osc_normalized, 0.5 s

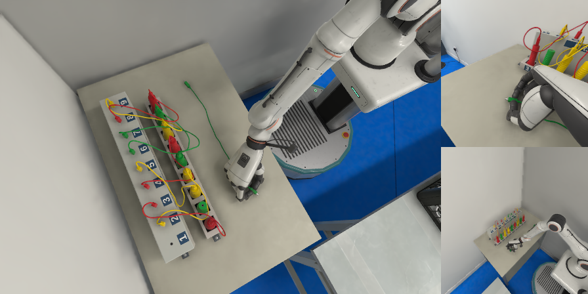R 633 239 -3, -11 44 -89, 96 29 2, 0, tips 25 51 153, 28 78 156, 9 61 96, -14 58 86, -30 57 78. Base. Camera 849 273 891, -20 -25 -95, -89 45 7

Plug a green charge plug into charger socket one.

[0.000, 0.000, 0.067, -0.051, -0.057, 0.006, 1.00, 0.000, 0.007, 0.002, 0.000, 0.000, 0.000, 0.000, 0.007, -0.031, -0.005, 0.007, -0.027, -0.006, 0.008, -0.023, 0.000, 0.000, 0.000]
